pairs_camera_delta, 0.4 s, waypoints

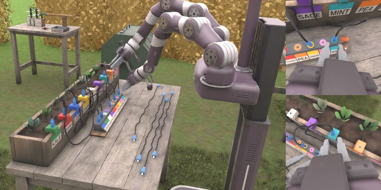R -176 -169 1711, -70 71 2, -42 -43 80, 23. L -101 -42 1652, -63 49 61, 54 -29 79, 23. Base. Camera 716, 5 -92 -39

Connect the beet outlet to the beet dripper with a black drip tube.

R: position x=+103 y=-40 z=+45 rotation rx=+25.3 ry=+2.9 rz=-11.4 | L: position x=+42 y=+23 z=-123 rotation rx=-17.6 ry=+19.6 rz=-9.3 | base forward=+0 left=+0 turn_left=+0.0
